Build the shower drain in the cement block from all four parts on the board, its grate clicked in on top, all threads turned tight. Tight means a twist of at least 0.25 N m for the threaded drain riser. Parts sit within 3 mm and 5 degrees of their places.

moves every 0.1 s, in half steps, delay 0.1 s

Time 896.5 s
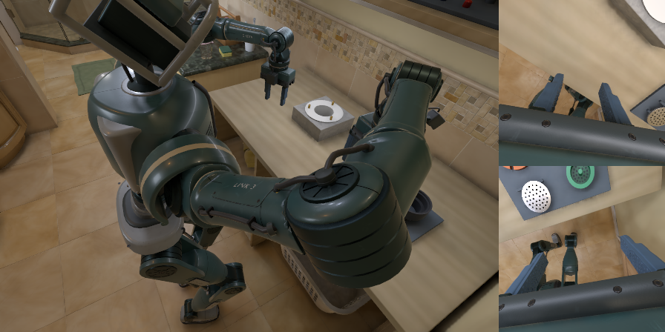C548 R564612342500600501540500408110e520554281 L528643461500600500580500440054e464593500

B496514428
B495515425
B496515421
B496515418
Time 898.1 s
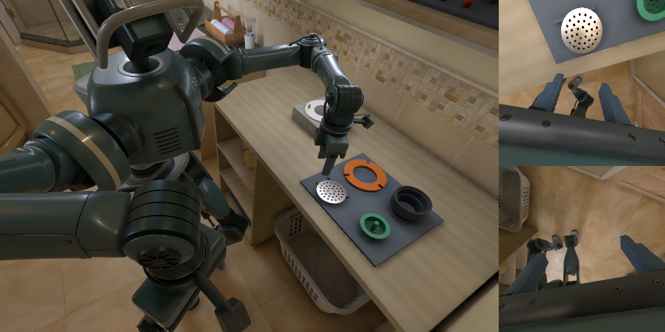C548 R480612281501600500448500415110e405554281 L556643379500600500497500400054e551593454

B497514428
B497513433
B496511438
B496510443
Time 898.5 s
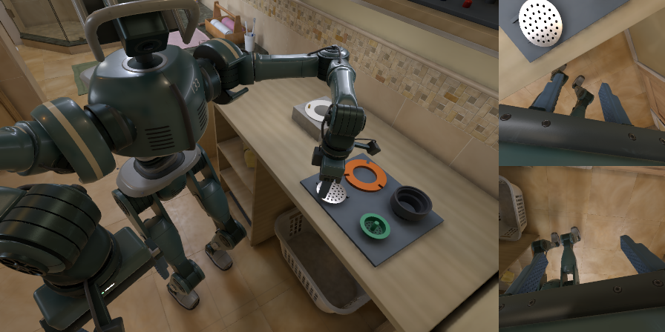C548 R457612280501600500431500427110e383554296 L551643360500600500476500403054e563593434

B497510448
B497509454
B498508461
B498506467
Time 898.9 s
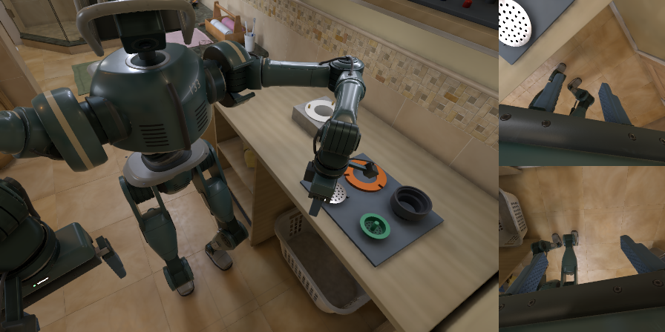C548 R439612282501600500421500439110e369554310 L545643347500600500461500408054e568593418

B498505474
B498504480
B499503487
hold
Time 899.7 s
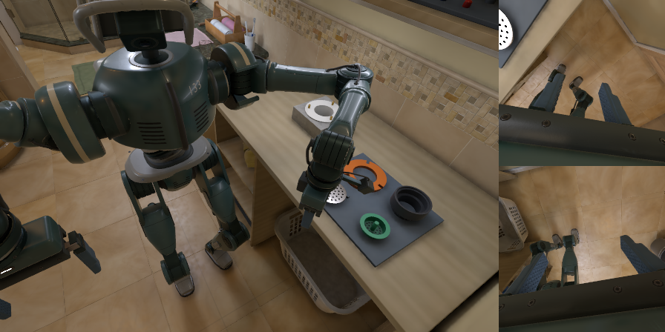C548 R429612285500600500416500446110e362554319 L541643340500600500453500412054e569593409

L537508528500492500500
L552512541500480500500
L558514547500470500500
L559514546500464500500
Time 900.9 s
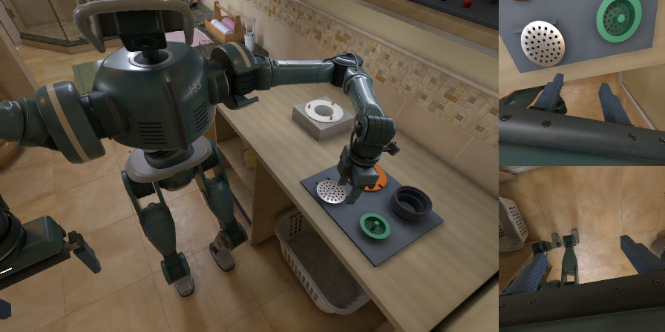C548 R429612285500600500416500446110e362554319 L571649363500600500513500401054e573598438

L556512543500462500500
L557512545500462500500
L558514543500462500500
L556514543500462500500
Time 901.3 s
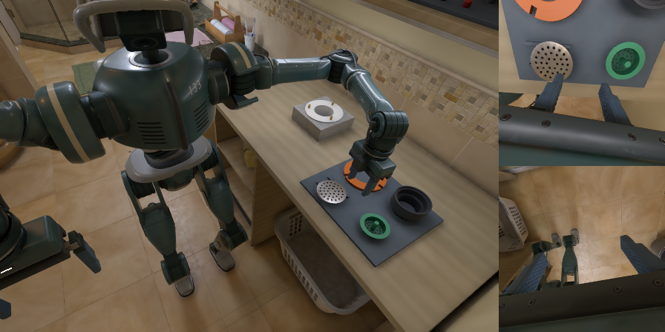C548 R429612285501600500416500446110e362554319 L583652373500600500539500408054e571599447

L556514543500462500500
L556514543500462500500
L556516543500462500500
L556520543500462500500
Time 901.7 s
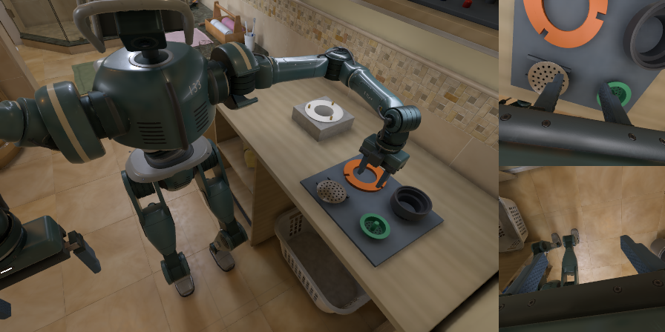C548 R429612285500600500416500446110e362554319 L595655382500600500563500422054e570600452

L555522542500462500500e497498515
L556526543500464500500e497498513
L556530543500468500500e498502510
L548530536502478499500e499504503
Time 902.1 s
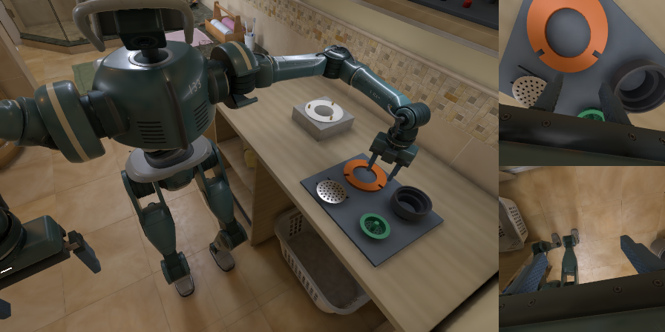C548 R429612285500600500416500446110e362554318 L606660391499600500582500442054e569600455

L536524527501490497500
L518514513
L505506506500500500500
hold
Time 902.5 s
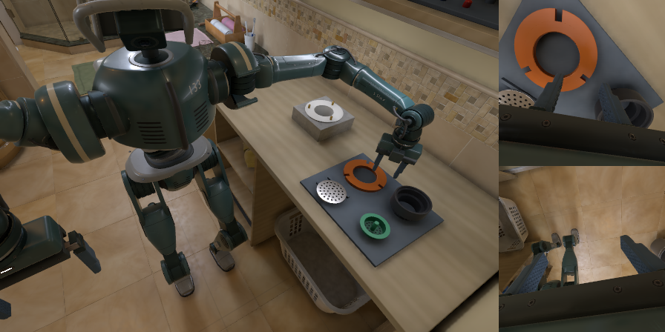C548 R429612285500600500416500446110e362554319 L614665397500600500587500451054e569601456

hold
hold
hold
L511514508
L519532515
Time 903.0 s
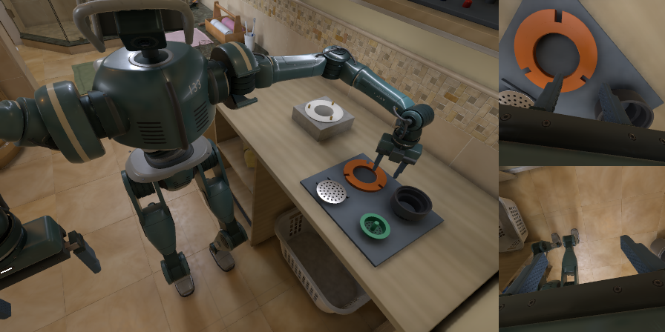C548 R429612285500600500416500446110e362554319 L614665397500600500587500451054e569601456

L518550513
L509556504
L503552501
L500540500
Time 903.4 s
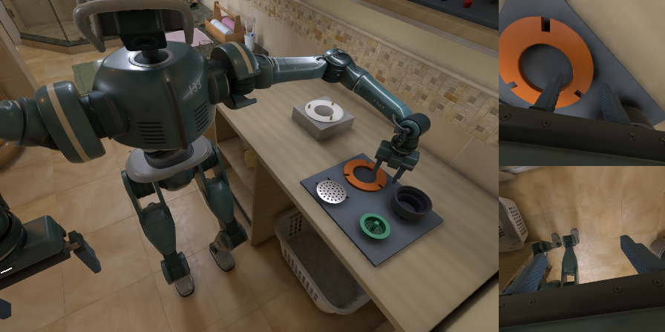C548 R429612285500600500416500446110e362554319 L617675399500600500587500451054e569603454

L500522500
hold
L500500500
hold
L500500500499500498466
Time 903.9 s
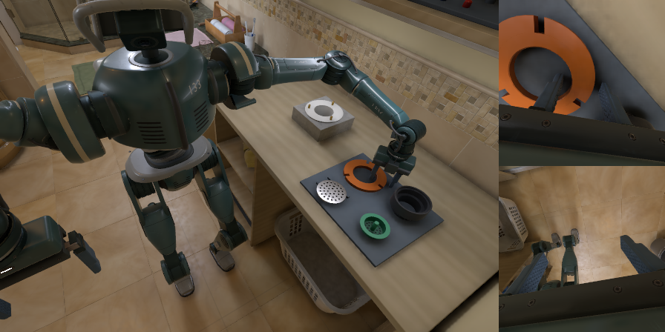C548 R429612285500600500416500446110e362554319 L617679399500600500587500451054e570604453

hold
hold
hold
hold
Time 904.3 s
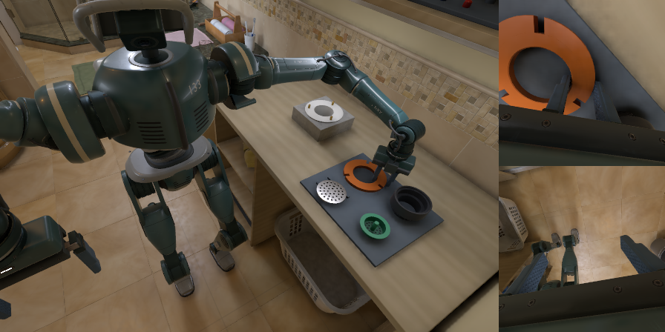C548 R429612285500600500416500446110e362554319 L617679399501600500587499451032e569604454

hold
hold
hold
L500478500
L499456503
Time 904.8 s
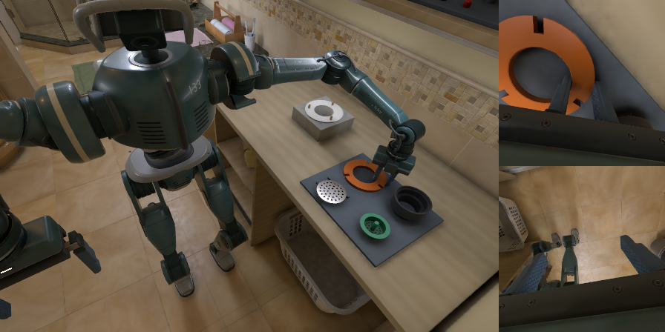C548 R429612285500600500416500446110e362554319 L617679399500600500587499451031e569604454

L494430514
L487420531501504502500
L478422554501508502500
L470434574500512500500
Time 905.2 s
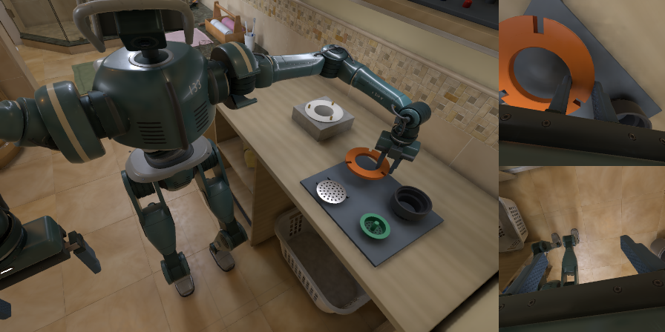C548 R429612285500600500416500446110e362554319 L615664403500600500586499449031e568602459

L465450585500512500500
L463462591501514502500
Re500502500 L462472593501514502500e448508574
L460478594501514502500
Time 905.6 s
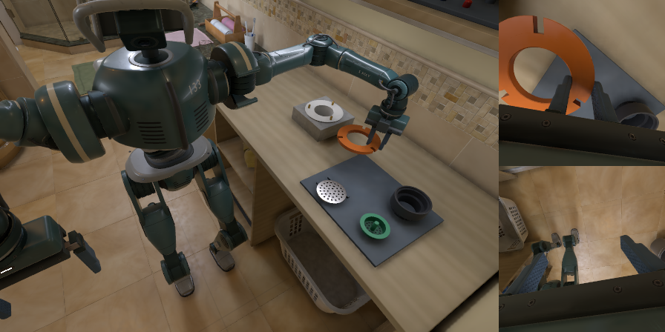C548 R429612285500600500416500446110e362554319 L608654421501600500581499441031e559600475

L460484594501512502500
L460484597501512502500
L460488597500514500500e429508559
L460490597500514500500e428510552
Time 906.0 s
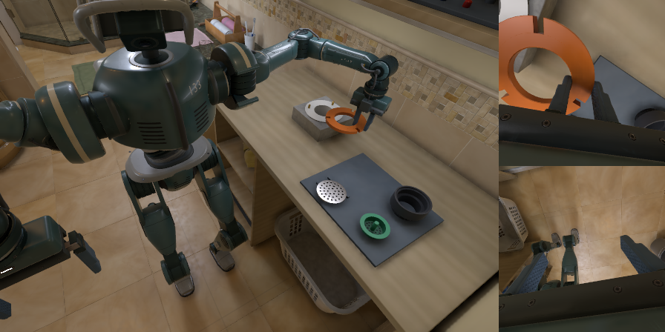C548 R429612285500600500416500446110e362554319 L600651441500600499575499434031e546601489

L461492596500514500500e429506545
L462494598501512502500e427502542
Re500500500 L462498593503512501500e430504534
L465500585503510501500e438504527
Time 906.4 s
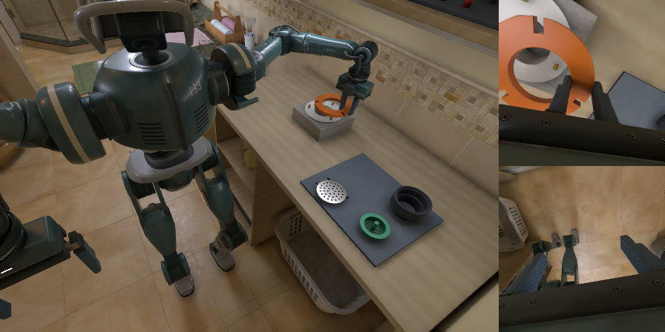C548 R429612285500600500416500446110e362554319 L592650461500600499568499427031e530603500

Re499494498 L474498565500506500500e451502518
L481500546
L491498522
hold
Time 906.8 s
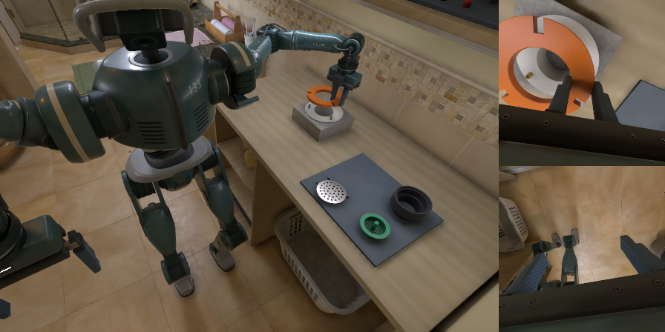C548 R429612285500600500416500446110e362554319 L587649474501600499565499424031e519604504

hold
hold
hold
L509510491
L515524481501502502500
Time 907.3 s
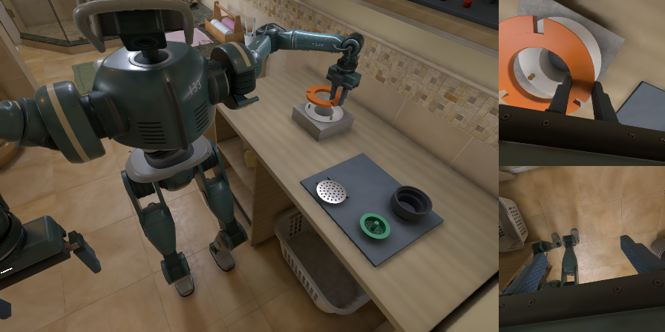C548 R429612285500600500416500446110e362554318 L587649474500600500565499424031e519604505

L514536484
L507540492
L501534497e504508498
L499526498e502508499
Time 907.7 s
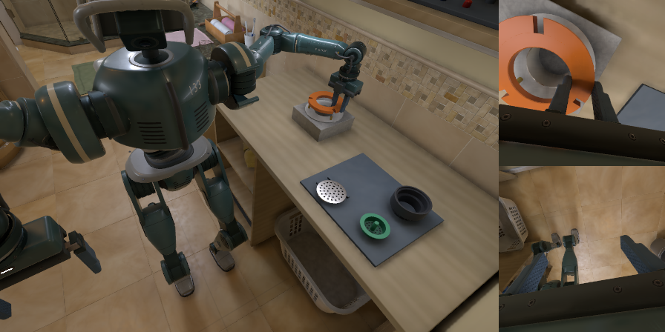C548 R429612285500600500416500446110e362554318 L589656471500600500565500424031e522604504

L500522500e502506499
L500520500e502504499
L500520500e502504499
L500518500e502502499
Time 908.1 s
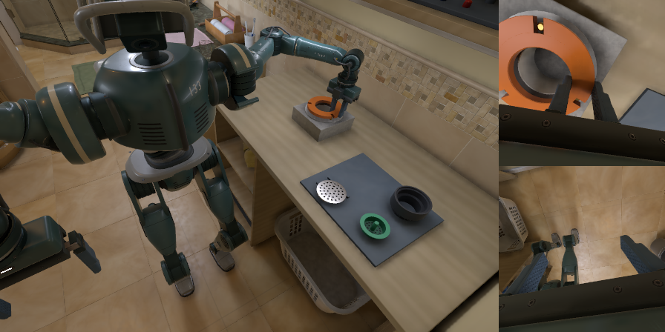C548 R429612285500600500416500446110e362555319 L589661471500600500565500424031e522605503

L498512501e502502499
Le502500499
hold
hold
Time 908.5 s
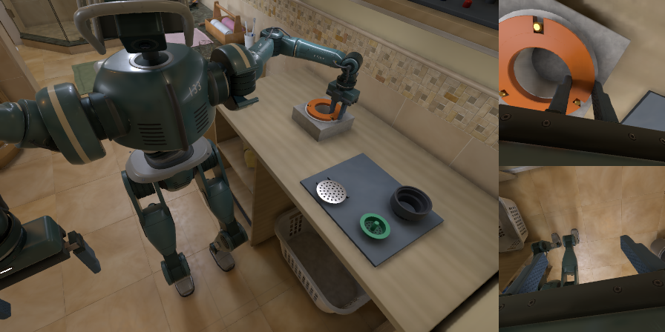C548 R429612285500600500416500446110e362555319 L589664471500600500565500424031e522606503

L500504500501500502513
hold
hold
hold
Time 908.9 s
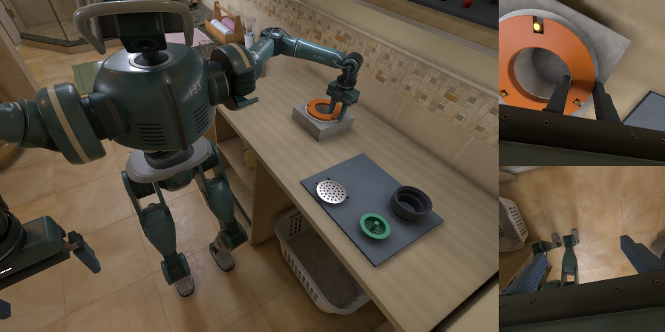C548 R429612285500600500416500446110e362555319 L589664471499600500565500424039e522606503

hold
hold
L501476497500500500540
L503452492500498500540
L514450461502490499540e526496489
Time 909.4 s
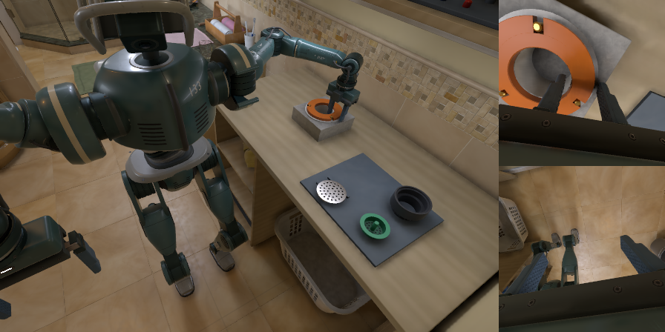C548 R429612285500600500416500446110e362555319 L589663471499600500565501424052e522605503

Re500494500 L527464430500482500540e554498477
L537482409500472500539e566496471
L534496409500466500500e568496466
L534496409500462500500e569496458
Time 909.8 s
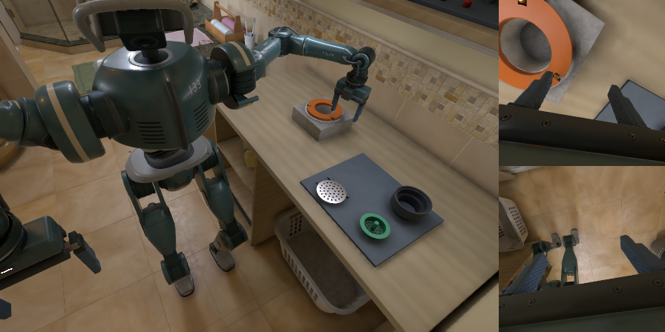C548 R429612285500600500416500446110e362554319 L594655459499600500574501432088e531604499

L535500410500462500500e567494455
L535502410500462500500e568494448
L534504409500462500500
L534502409499462498500
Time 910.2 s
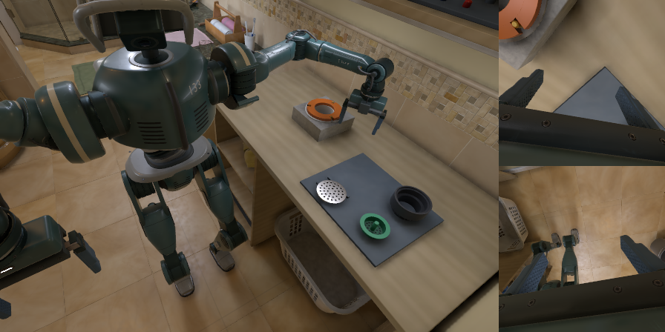C548 R429612285500600500416500446110e362554319 L601655440499600501589501455109e546603490

L535504410499462498500
L535504410500462500500
L534504409500462500500
L534504409499462498500
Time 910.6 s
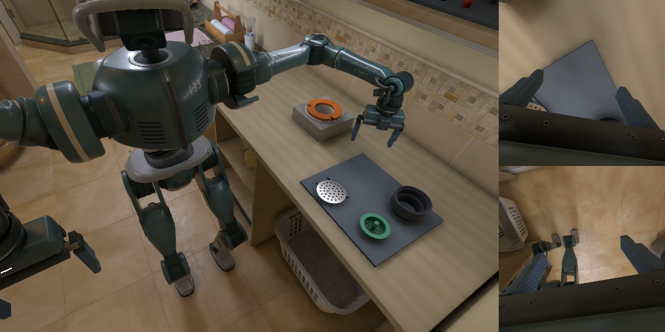C548 R429612285500600500416500446110e362554319 L608656421499600501598501480109e558601476

L535506410499462498500
L535506410500464500500
L534506409500464500500
L534506409499462498500
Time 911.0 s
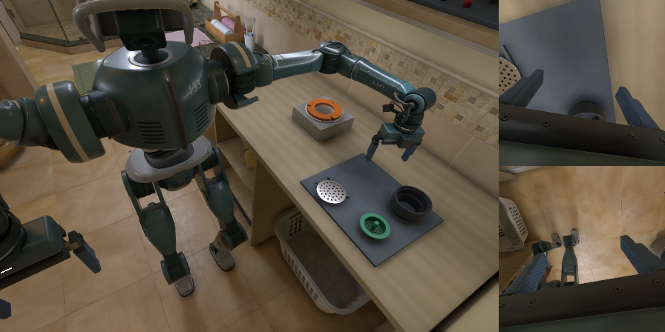C548 R429612285500600500416500446110e362554319 L616657402499600500600501508109e568600459

L535506410499462498500
Re501500502 L536504408499466498500e516494395
L534506409500472500500
L529502425499482498500
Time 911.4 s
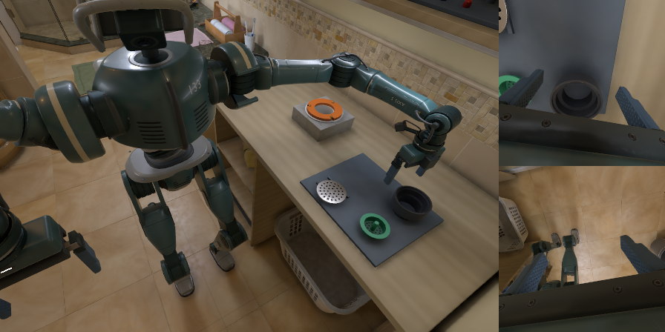C548 R429612285500600500416500446110e362554319 L623658383500600500594500534109e573599438

L518504448499492498500
L511502474
L504500491500500500500
hold
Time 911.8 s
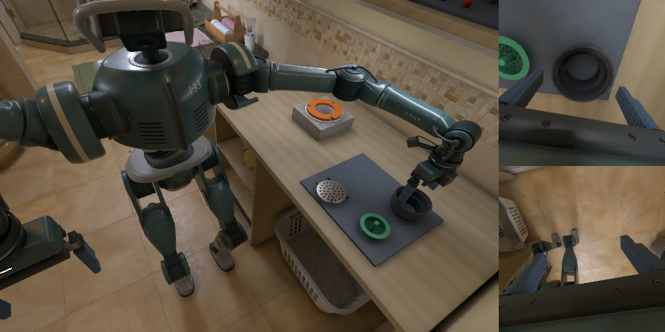C548 R429612285500600500416500446110e362554319 L627659371500600500591500542109e573600422

hold
L501516502
L504530503
L502534504
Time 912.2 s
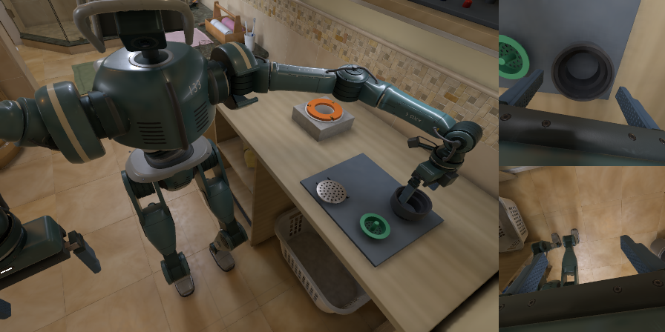C548 R429612285500600500416500446110e362554319 L627660371500600500591500542109e573600422

L500528500
L500524500
L500524500
L500524500
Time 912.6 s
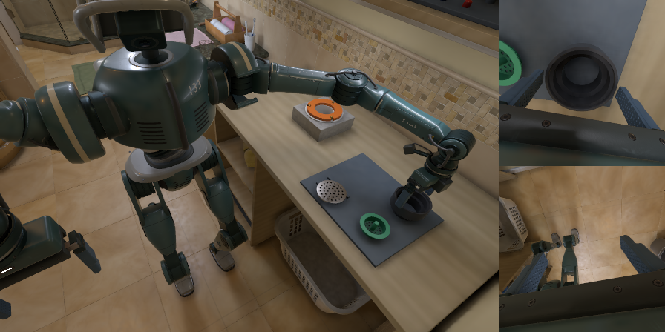C548 R429612285500600500416500446110e362554319 L627666371500600500591500542109e572603422

L499522498
L500514500
hold
hold
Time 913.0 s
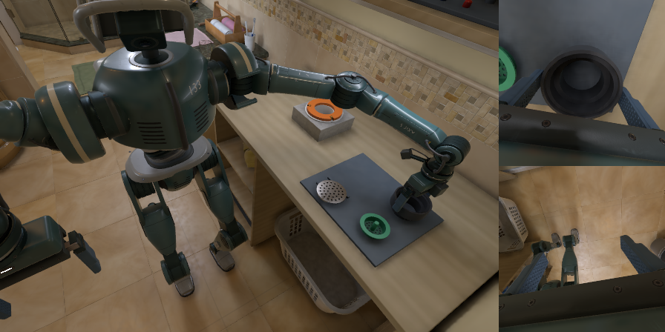C548 R429612285500600500416500446110e362554319 L627670371500600500591500542109e572604421

hold
L500500500502498499486
hold
L500500500500500500500
hold
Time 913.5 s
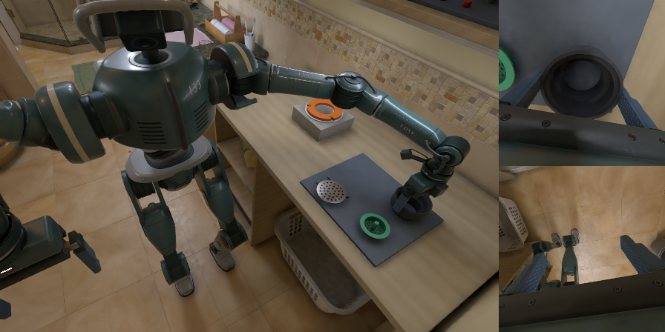C548 R429612285500600500416500446110e362554319 L627670371500600501591499542105e572604421

hold
hold
L500476500
L497452504
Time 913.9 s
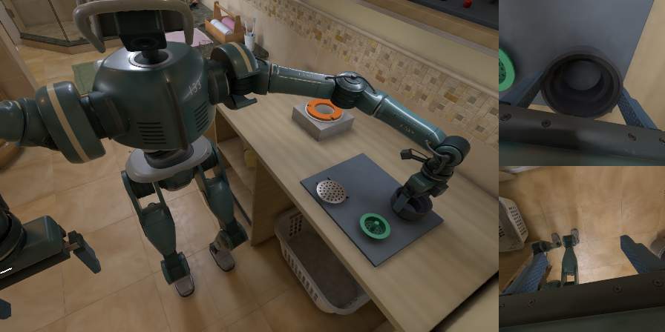C548 R429612285500600500416500446110e362554319 L627670371500600501591500542105e572604421

L490426521499494498500
L480418544500488500500
L472430568500476500500
L465454581500468500500
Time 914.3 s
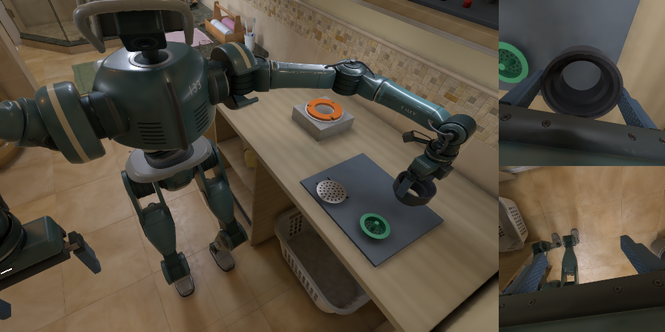C548 R429612285500600500416500446110e362554319 L625655377501600500588499547105e573599429

L461476587501462502500
L461486587499460503500
L464492588499460503500
L462494589501460502500
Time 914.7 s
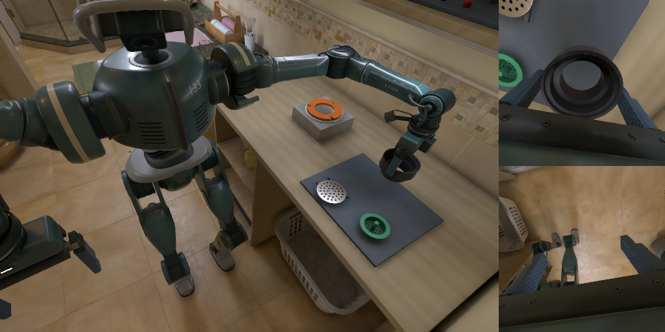C548 R429612285500600500416500446110e362554319 L617650395501600500572499569105e570598451

L461496587501460502500
L461496587500460500500
L461496587500460500500
L462496589501462502500
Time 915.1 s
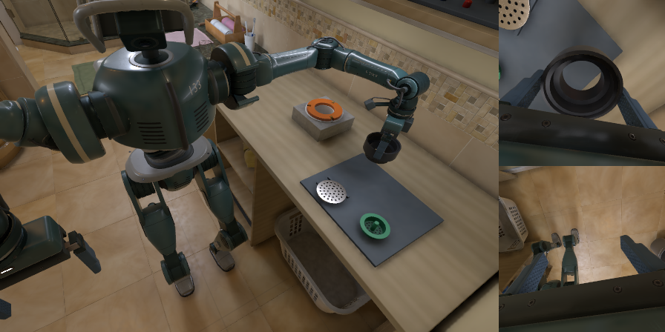C548 R429612285500600500416500446110e362554319 L609650413501600500549500587105e563600469

L463496586501462502500e447518567
L463496586500460500500e442524563
L461496587500460500500
L461496587499462503500
